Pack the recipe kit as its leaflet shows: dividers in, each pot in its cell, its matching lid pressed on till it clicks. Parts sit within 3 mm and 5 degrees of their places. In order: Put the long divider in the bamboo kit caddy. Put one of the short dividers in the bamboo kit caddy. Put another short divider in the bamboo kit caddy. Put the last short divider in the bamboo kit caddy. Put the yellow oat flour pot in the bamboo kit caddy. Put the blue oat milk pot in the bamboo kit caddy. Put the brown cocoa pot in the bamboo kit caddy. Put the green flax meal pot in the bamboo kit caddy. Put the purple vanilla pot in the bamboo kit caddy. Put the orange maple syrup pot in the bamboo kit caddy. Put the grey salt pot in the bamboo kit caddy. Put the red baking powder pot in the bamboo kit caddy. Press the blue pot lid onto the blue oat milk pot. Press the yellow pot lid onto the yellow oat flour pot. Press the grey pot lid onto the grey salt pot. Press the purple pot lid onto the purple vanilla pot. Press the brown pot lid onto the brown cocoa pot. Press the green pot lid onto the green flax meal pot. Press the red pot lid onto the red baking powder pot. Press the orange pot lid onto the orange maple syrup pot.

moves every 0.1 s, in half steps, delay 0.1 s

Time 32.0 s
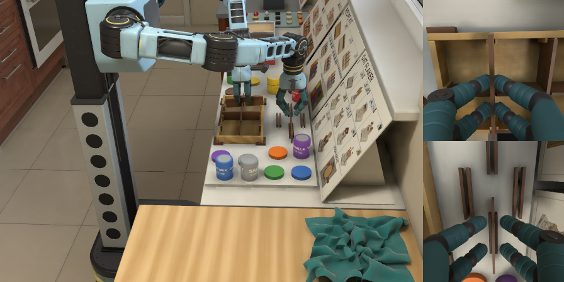C532 R553702621500600500600500491013t519485631i519515631m481515631r481485631e497629572 L515707651504600500488500401000t519505631i519492631m481492631r481507631e504629723

L502452499e503472500
L499440506501500504500
L500450533
L503472566
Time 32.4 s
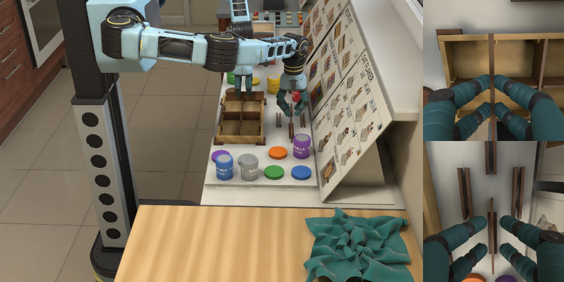C532 R553702621500600500600500491013t519485631i519515631m481515631r481485631e497629572 L516699652501600500488500401000t519505631i519492631m481492631r481507631e504624725

L509490592
L511500598
L505512572
L502524539
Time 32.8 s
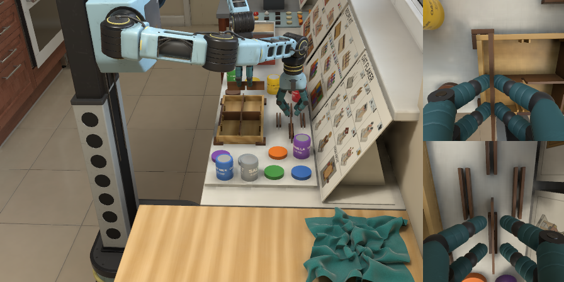C532 R553702621500600500600500491013t519485631i519515631m481515631r481485631e497629572 L517698665501600499488500401000t519505631i519492631m481492631r481507631e499623735

L499524511
hold
hold
hold
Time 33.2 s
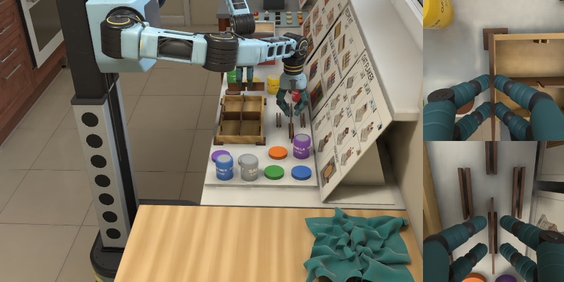C532 R553702621500600500600500491013t519485631i519515631m481515631r481485631e497629572 L518701668500600500488500401000t519505631i519492631m481492631r481507631e497624739

hold
L499502498504500499500
L499508498507498499500
L499520498
L498528497
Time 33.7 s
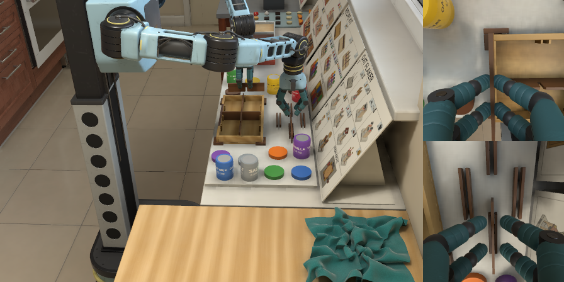C532 R553702621500600500600500491013t519485631i519515631m481515631r481485631e497629572 L518702668500600503489503401000t519505631i519492631m481492631r481507631e498625737

L497530500
L497528500
L497518500
L497514500
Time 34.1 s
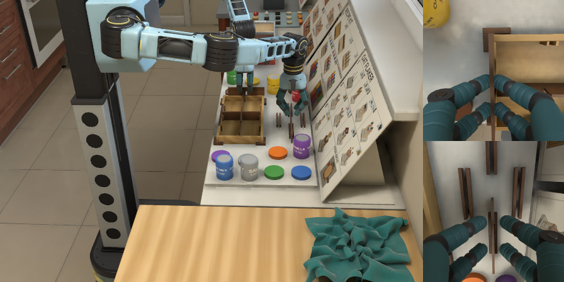C532 R553702621500600500600500491013t519485631i519515631m481515631r481485631e497629572 L518706668501600503489503401000t519505631i519491631m481492630r481506630e498626736

Lt500486493i500525486m500523487r500480488
Lt500485492i500524487r500479488
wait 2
L498510501t500492497i500512495m500512495r500489495
L498506501t500501500i500501500m500501500r500501500
Lt500502500i500498500m500498500r500502500
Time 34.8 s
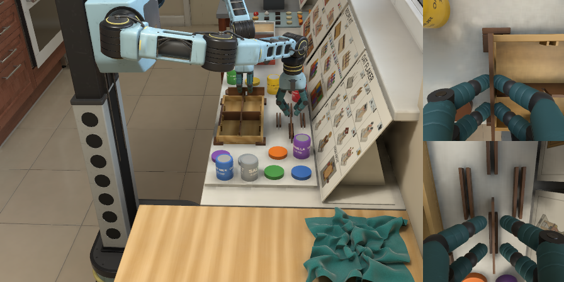C532 R553702621500600500600500491013t519485631i519515631m481515631r481485631e497629572 L518706668501600503489503401000t519505631i519491631m481492631r481507630e498626736

L497502500t500504500i500496500m500496500r500504500
L497488500t500508500i500494500m500493500r500506500
L497472500t500508500i500494499m500493500r500507500
L497456500497500500500t500505500i500498499m500497500r500504500
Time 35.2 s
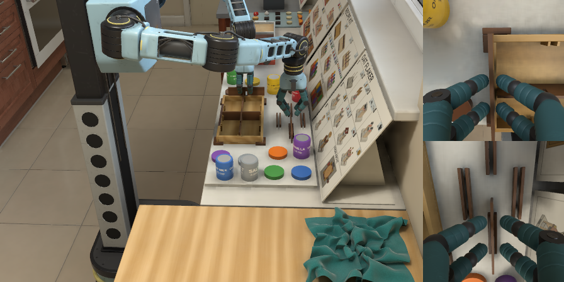C532 R553702621500600500600500491013t519485631i519515631m481515631r481485631e497629572 L518706668500600503489503401010t519512631i519486631m481487631r481512631e498626736

L497446500494500502500
L497458500494500502500i500501500
L497474500
hold
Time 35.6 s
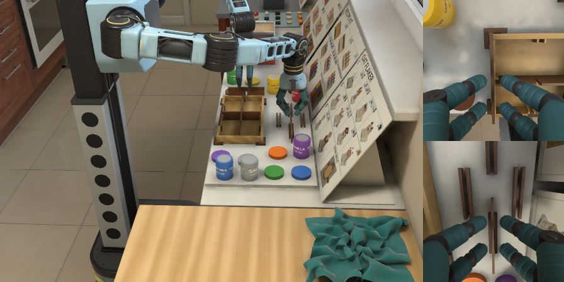C532 R553702621500600500600500491013t519485631i519515631m481515631r481485631e497629572 L517698668500600500489500401014t519515631i519485631m481485631r481515631e497624739

hold
hold
L503514500500498500500
L507528499500496500500
L506538501
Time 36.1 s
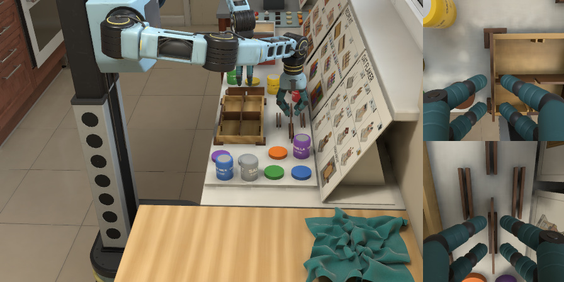C532 R553702621500600500600500491013t519485631i519515631m481515631r481485631e497629572 L518698668500600500489500401014t519515631i519485631m481485631r481515630e497623739

L503536500499496498500
L500526500499498498500
hold
hold
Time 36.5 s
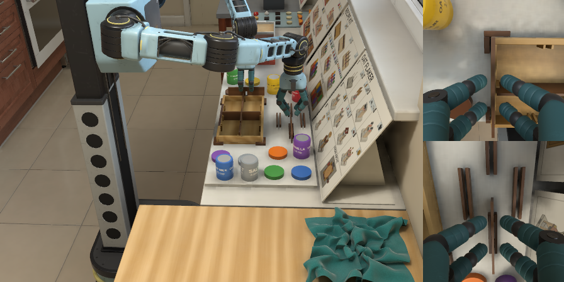C532 R553702621500600500600500491013t519485631i519515631m481515631r481485631e497629572 L519704668500600500491500400014t519515631i519485631m481485631r481515630e497626738

hold
hold
L497502500t500496500i500504500m500504500r500496500
L497504500e504496495
Lt500496500i500504500m500504500
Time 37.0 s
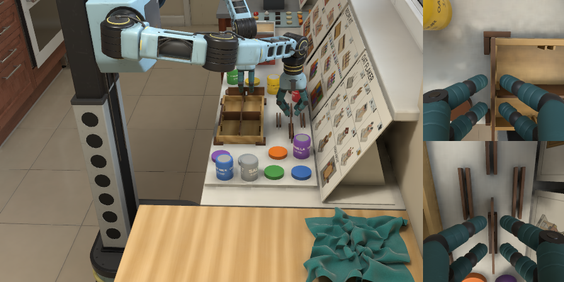C532 R553702621500600500600500491013t519485631i519515631m481515631r481485631e497629572 L519705668500600500491500400010t519513631i519487631m481486631r481513631e497626738

Lt500496500i500504500m500504500r500496500
Lt500496500i500504500m500504500
Lt500496500i500504500m500504500r500496500
L497488500t500499500i500499500m500505500r500496500
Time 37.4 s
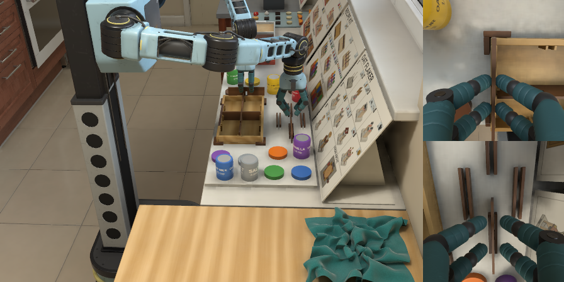C532 R553702621500600500600500491013t519485631i519515631m481515631r481485631e497629572 L519705668500600500491500400002t519509631i519491631m481491631r481509631e497626738

L497476500t500497499i500504499m500504499r500497499
L497462500t500492496i500514494m500513494r500488494
L498460497t500486493i500522488m500521488r500480489
L494470476t500485492i500523487m500523486r500478487
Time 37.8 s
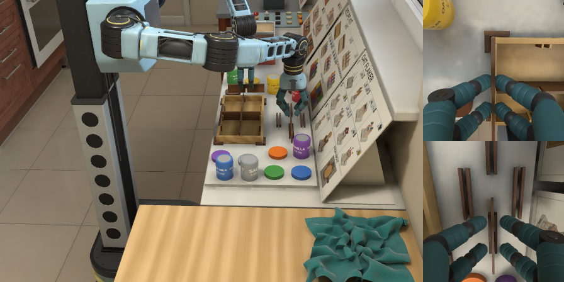C532 R553702621500600500600500491013t519485631i519515631m481515631r481485631e497629572 L519702669500600499491500400000t519507631i519492631m481492631r481508631e497624739

L488488456m500522487
L484502437t500486493
L482508431
L480510429
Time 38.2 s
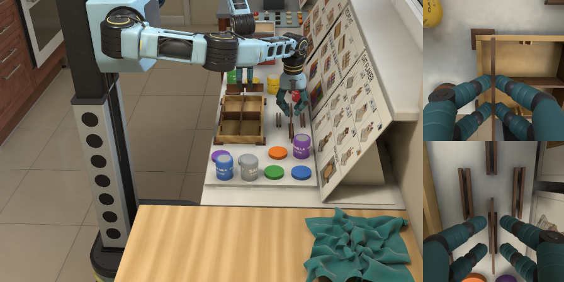C532 R553702621500600500600500491013t519485631i519515631m481515631r481485631e497629572 L517700660500600500491500400000t519507630i519493630m481493631r481507630e501624732

L481508434500502500500
L486506453
hold
L495500491
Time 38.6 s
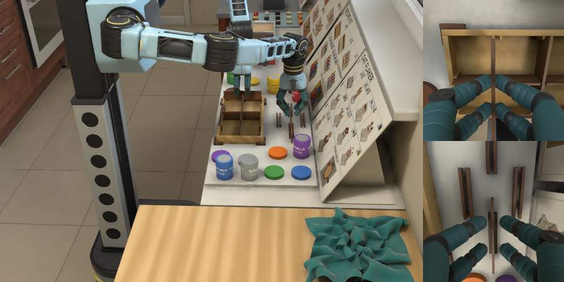C532 R553702621500600500600500491013t519485631i519515631m481515631r481485631e497629572 L515701652500600500490500400000t519507630i519493630m481493631r481507630e504626725

hold
hold
hold
L497512500499500493500
L497524500499500486500
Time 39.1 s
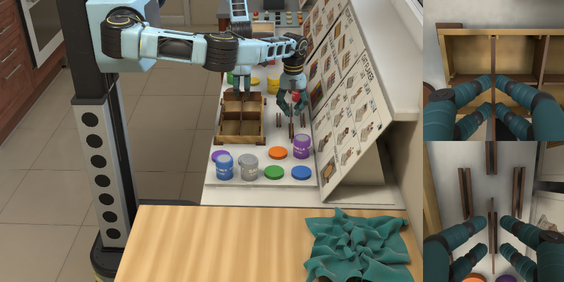C532 R553702621500600500600500491013t519485631i519515631m481515631r481485631e497629572 L514701651500600500490500400000t519507630i519493630m481493631r481507630e504626724

L497528500
L497522500498500491500
L493516501
L488510501500500500500
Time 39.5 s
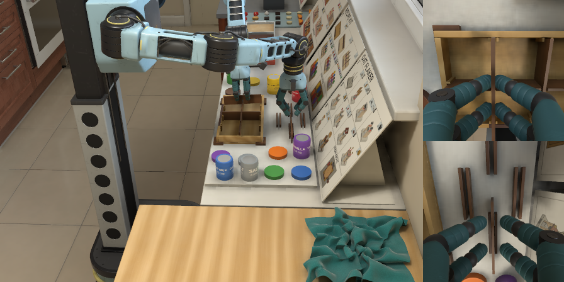C532 R553702621500600500600500491013t519485631i519515631m481515631r481485631e497629572 L515705651506600499490500400000t519507630i519493630m481493631r481507630e504627724

L493510501501500504500
L500510500501500507500
L502510499
hold
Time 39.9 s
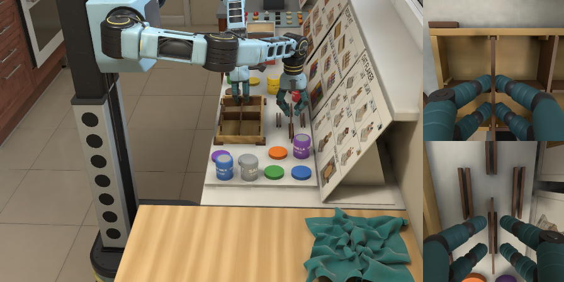C532 R553702621500600500600500491013t519485631i519515631m481515631r481485631e497629572 L514707651504600500490500400000t519507630i519493630m481493631r481507630e504629724

hold
hold
R497522500 L500506500500500503500
R496544501 L500514500501500504500
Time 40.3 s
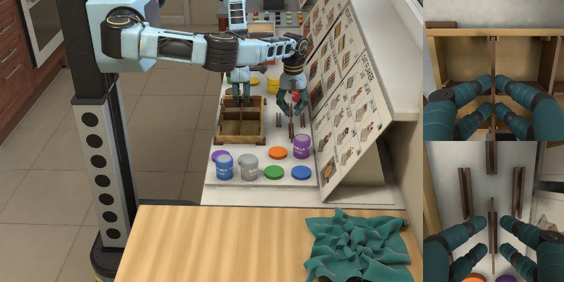C532 R553702621500600500600500491013t519485631i519515631m481515631r481485631e497629572 L514708651503600499490500400000t519507630i519493630m481493631r481507630e504629724

R496554501501500502500 L500522500502500506500
R497546500 L500522500
R497530500 L499516498
hold
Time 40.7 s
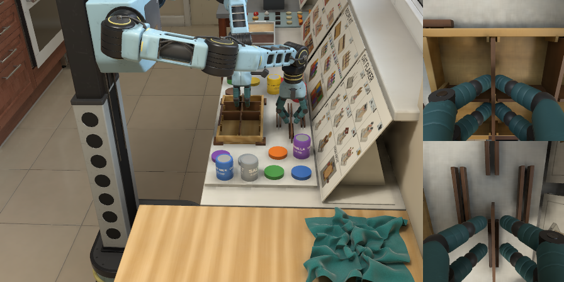C532 R553711621499600500600501491013t519485631i519515631m481515631r481485631e496634575 L514711651500600500490500400000t519507630i519493630m481493631r481507630e504631722

hold
L498504501
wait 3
R499502498499500498500t500504500i500495500m500495500r500505500 L497502500t500490496i500517491m500517491r500484492
R499504498 L497498500t500497499i500506498m500506498r500494498
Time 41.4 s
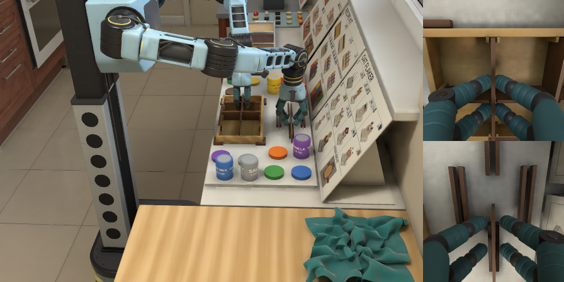C532 R553712621499600500600501491013t519485631i519515631m481515631r481485631e496634575 L514711651500600500490500400000t519507630i519493630m481493631r481507630e504631722

Rt500504500i500495500r500505500 Lt500501500i500499500m500499500r500501500
Rt500504500i500495500m500495500r500505500 L498498501t500503500i500497500m500497500r500503500
Rt500504500i500495500m500495500r500505500 L498488501t500505500i500495500m500495500r500505500e501490502
R497496500t500504500i500495500m500495500r500505500 L498474501499496498500t500518500i500483500m500482500r500518500e501484504
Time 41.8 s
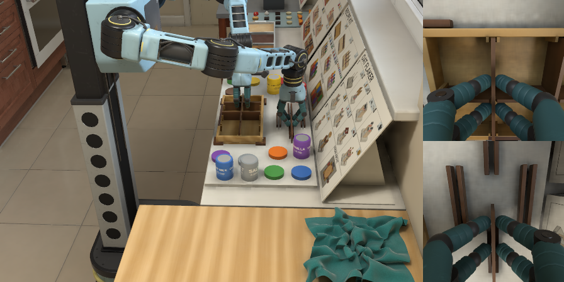C532 R553712621500600500600500491002t519491631i519509631m481509631r481491631e496635575 L514711651500600500490500400003t519510631i519490631m481490631r481510631e504631723

R497486500t500502499i500495498m500495498r500505498 L501448502499482498500t500522500i500478500m500478500r500522500e500474510
R497476500t500508496i500486493m500487493r500514493 L505428506500462500500t500516500i500483500r500517500e498468517
R497464500t500513492i500478487m500478487r500522487 L522426526500436500500e490470533
R492458499500494500500t500514492i500478486m500478486r500523486 L539438550501416502500t500502500e483474546
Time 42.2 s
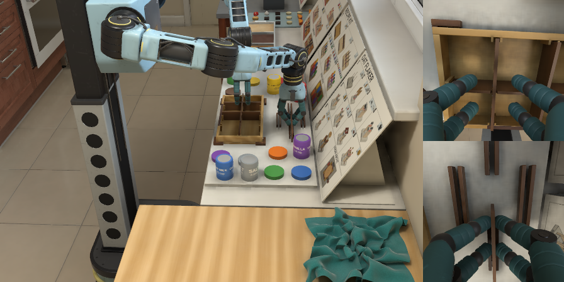C532 R553710621500600500600500491000t519492631i519507631m481508631r481492631e496633574 L515703652501600500503500400044t519530631i519470631m481470631r481530631e504626726

R465462497500470500500i500478487m500478487r500522487e499472463 L558462571501402502500m500499500e473482554
R434472496500442500500e493472442 L571482584500398500500
R408480493500420500500t500513494i500479488 L576492588500398500500
R397484491498410501500 L577498589500398500500
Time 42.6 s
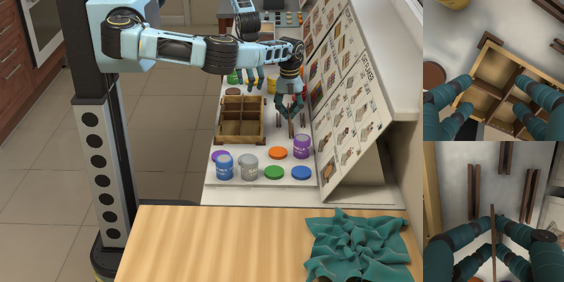C532 R547704621501600500600499510000t519492630i519506630m481507630r481493631e495628565 L525696663500600499554499416046t519531631i519469631m481468631r481531631e499624735

R393484492500406503500 L577500592500396500500
R391486491500406503500 L577500592502398499500
R393486492500406503500e481482449 L571500584502404499500
R393486492500406503500e482482458 L562500573503418500500
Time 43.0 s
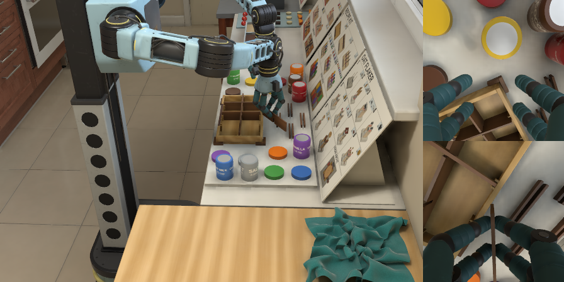C532 R532702620501600500585499553000t519492630i519506630m481507630r481493631e493627557 L536696676500600499589500454047t519531631i519469631m481468631r481531631e496624740

R393488492500406503500e482480461 L540500548502444499500
R394490491500406503500 L520498525
R400498492500410503500
R408504493498418501500
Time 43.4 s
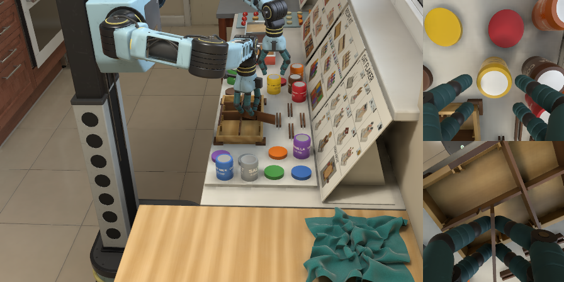C532 R515700619501600500546499589000t519492630i519506630m481507630r481493631e490623550 L545696686500600500600500490047t519531631i519469631m481468631r481531631e495624742

R436506496498442501500
hold
R487502500500488503500
hold
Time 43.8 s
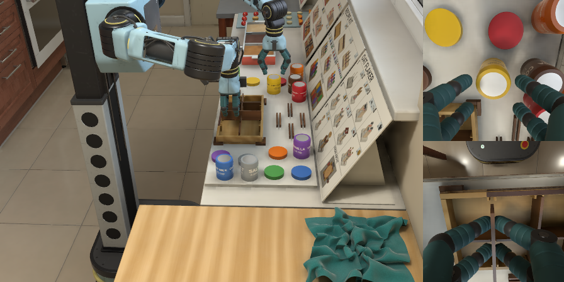C532 R503701618501600500510500600000t519492630i519506630m481507630r481493631e488623547 L545696686500600500600500491047t519531631i519469631m481468631r481531631e495624742

hold
hold
R496510498499502506500
R496520498501504512500
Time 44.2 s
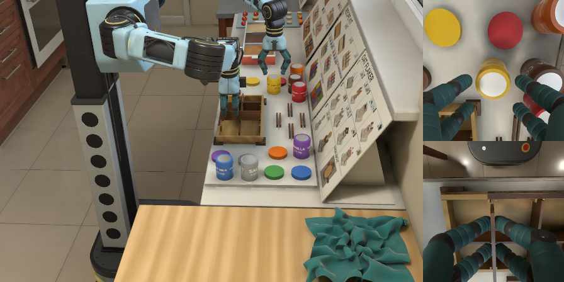C532 R503701618500600500509500600000t519492630i519506630m481507630r481493631e488623547 L545696686501600500600499491047t519531631i519469631m481468631r481531631e495624742

R496526498501504512500
R499522498501502507500
R503514498
R506510498500500497500
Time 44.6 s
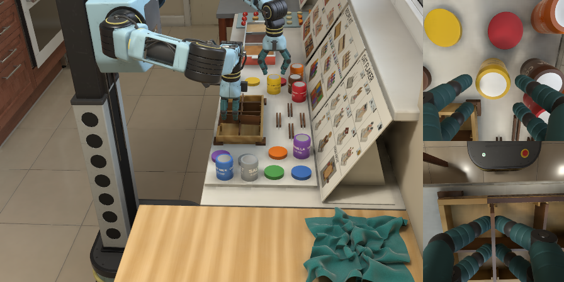C532 R503705618494600500511500599000t519492630i519506630m481507630r481493631e488626548 L545696686501600500600499491047t519531631i519469631m481468631r481531631e495624742

R502510499501500494500
R496512501499500493500
R493510501
hold
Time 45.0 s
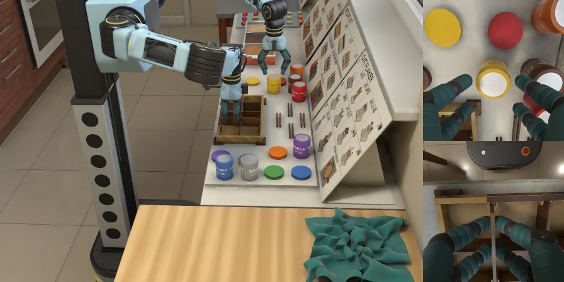C532 R503707618497600500511500599000t519492630i519506630m481507630r481493631e488626548 L545696686501600500600499491047t519531631i519469631m481468631r481531631e495624742

R497502500
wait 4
R499500498
hold
hold
R497510500499500496500 L497520500
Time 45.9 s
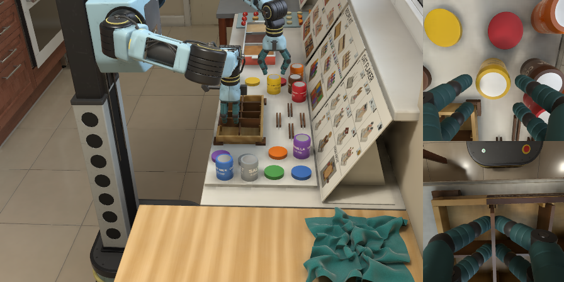C532 R503707618497600500511500599000t519492630i519506630m481507630r481493631e488627548 L545696686501600500600499491047t519531631i519469631m481468631r481531631e495624742

R496518501499500493500 L498540501
R496524501e505504509 L497550502
R497522500e503506508 L498544501
L497528500500500500500
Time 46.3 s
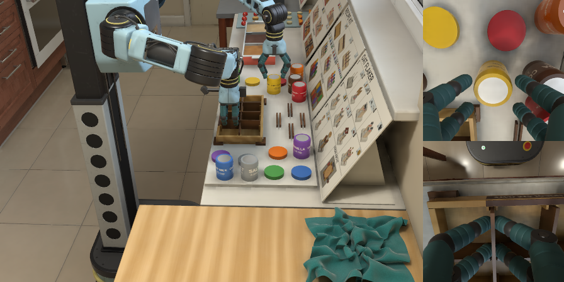C532 R503710618500600500511500599000t519492630i519506630m481507630r481493631e489627549 L545702687500600500600500491047t519531631i519469631m481468631r481531631e495627741

R497508500
hold
R499504498
hold
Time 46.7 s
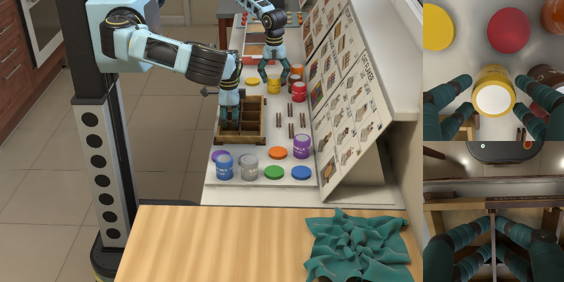C532 R503711618501600500511500599000t519492630i519506630m481507630r481493631e489628549 L545705687500600500600500491047t519531631i519469631m481468631r481531631e495628741

hold
R499502498t500506497i500489494m500489494r500512494 L499502498500502500500t500495500i500505500m500505500r500495500
R499500498t500501500i500499500m500499500r500499500 L499504498
Rt500498500i500502500m500502500r500498500 Lt500495500i500505500m500505500
R497498500t500496500i500504500m500504500r500496500 Lt500495500i500505500m500505500r500495500
R497488500t500489500i500512500m500511500r500489500 L496488498t500495500i500505500m500505500r500495500
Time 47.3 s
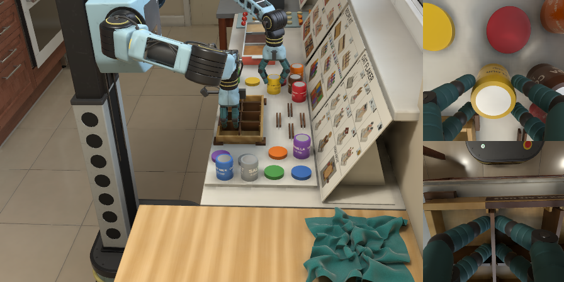C532 R503711618500600500511500599002t519490630i519509631m481509631r481491631e489628549 L545706686500600500600500490037t519526631i519473631m481473631r481527631e495628741

R497472500t500476501i500524500m500523500r500477500 L492474493t500499500i500501500m500501500r500499500
R498448491501504502500t500482501i500520500m500520500r500480500 L480460478t500494498i500510497m500510497r500491498
R496432478501512502500m500513500r500487500 L464452457t500488496i500520493m500520493r500482494
R494430447498520501500 L446454433t500484494i500526490m500526490r500475491e512482486
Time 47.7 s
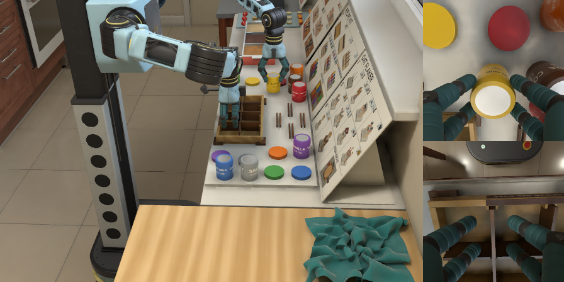C532 R503706618500600500512500599043t519470631i519529631m481529631r481471631e487625546 L543702685500600500600500490034t519525631i519474631m481474631r481525631e495626741

R490440416498526501500 L432462416i500524491m500525491e519484475
R489460392500530500500 L425472407e524486466
R487478379500534500500 L423480405t499486496
R486490374500534500500 L428484411
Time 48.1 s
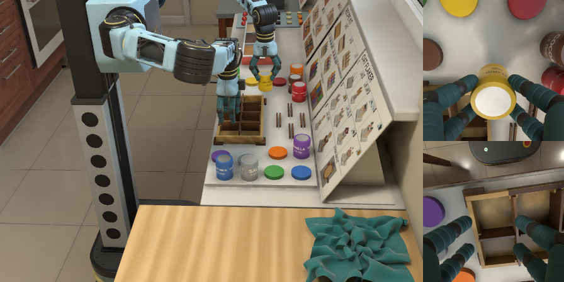C532 R502697604500600500526500596046t519469631i519532631m481531631r481468631e476620533 L533696671501600500600499490031t519523630i519476630m481475631r481524631e498624737

R486496374498534501500 L438486424
R486500374498534501500e393498431 L456490450
R486500374498534501500e392500442 L476494476
R486500374498534501500e388502453
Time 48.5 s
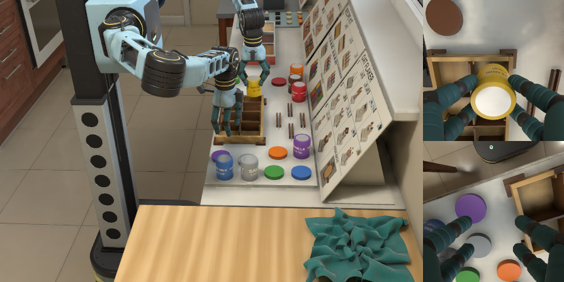C532 R500696584500600501544499590047t519469631i519532631m481531631r481468631e458620520 L524694660501600500600499490031t519523630i519476630m481475631r481524631e501623731

R486500374498532501500e391506464 L497498500498500501500
R486500384498530501500
R487502399497526500500
R491502433497518500500
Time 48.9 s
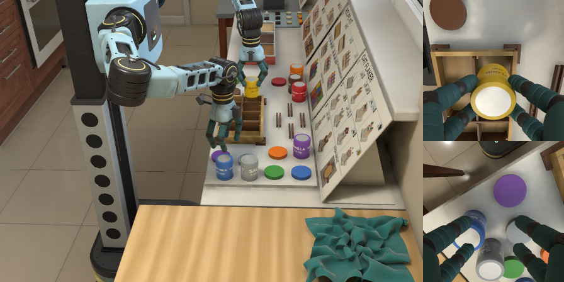C532 R498696566500600501558499581047t519469631i519532631m481532631r481468631e444621516 L523694659500600500600500490031t519523630i519476630m481475631r481524631e501624731

R494500467
hold
R499498498
hold
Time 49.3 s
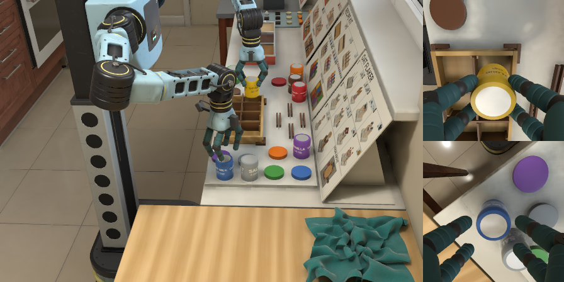C532 R497696557500600500564500577047t519469631i519532631m481532631r481468631e437621515 L523694659500600500600500490031t519523630i519476630m481475631r481524631e501624731

hold
R497520502 L498514501
R497540502498502501500 L498530501500498500500
R498550504 L500548503
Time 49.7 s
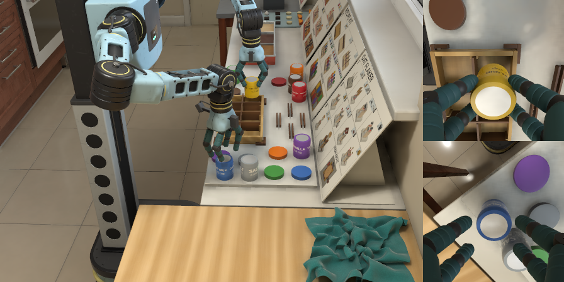C532 R497699557500600500564500577047t519469631i519532631m481532631r481468631e438622515 L523696659500600500600500490031t519523630i519476630m481475631r481524631e502624731

R498544501 L498554501
R498528501 L498548501
L498536501
L498520501
